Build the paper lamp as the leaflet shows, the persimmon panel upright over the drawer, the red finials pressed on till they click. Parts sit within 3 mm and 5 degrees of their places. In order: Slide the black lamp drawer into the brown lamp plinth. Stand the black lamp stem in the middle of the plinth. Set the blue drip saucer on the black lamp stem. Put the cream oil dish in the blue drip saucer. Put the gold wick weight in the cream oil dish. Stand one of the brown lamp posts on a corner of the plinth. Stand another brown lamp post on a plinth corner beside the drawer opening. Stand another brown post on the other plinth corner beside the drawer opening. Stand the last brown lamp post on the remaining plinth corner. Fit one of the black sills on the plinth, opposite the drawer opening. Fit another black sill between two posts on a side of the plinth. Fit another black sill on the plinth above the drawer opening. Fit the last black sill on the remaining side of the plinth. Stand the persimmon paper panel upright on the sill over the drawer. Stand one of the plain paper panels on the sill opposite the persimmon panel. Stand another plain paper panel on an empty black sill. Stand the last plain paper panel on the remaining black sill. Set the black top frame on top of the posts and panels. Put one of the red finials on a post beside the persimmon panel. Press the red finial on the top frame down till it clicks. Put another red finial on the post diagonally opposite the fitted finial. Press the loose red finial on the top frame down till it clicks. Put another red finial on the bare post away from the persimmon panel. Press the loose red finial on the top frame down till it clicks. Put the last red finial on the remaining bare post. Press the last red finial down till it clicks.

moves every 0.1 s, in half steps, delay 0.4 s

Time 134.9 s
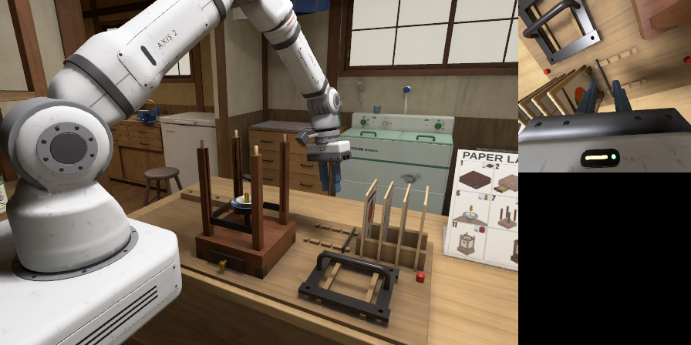C518 R551577449512598485433519571026e493459410

hold
hold
hold
hold
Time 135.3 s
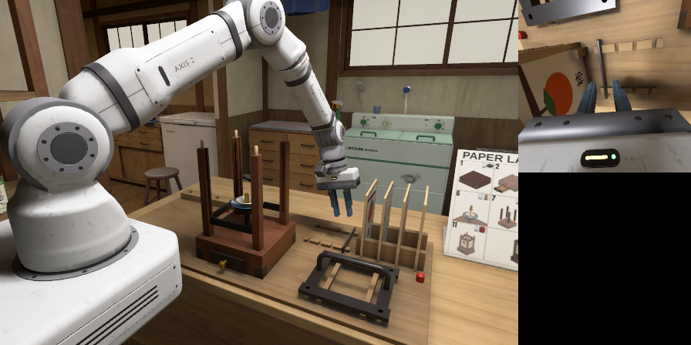C518 R561596453520597487416524549026e500475416

R505530493
R511560490
R514572489
R514560493
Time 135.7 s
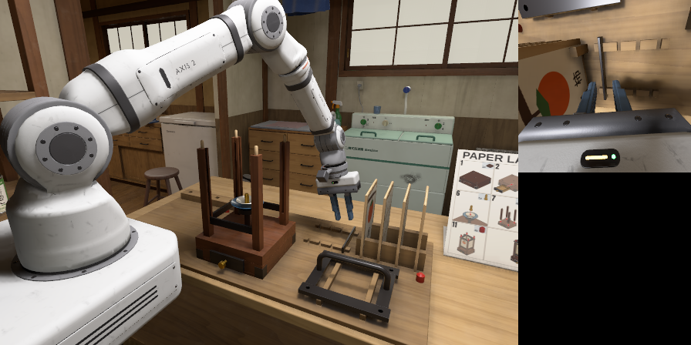C518 R562598454521597488415524547026e501476416

R507534494
hold
R500500500
R500500500500500500474
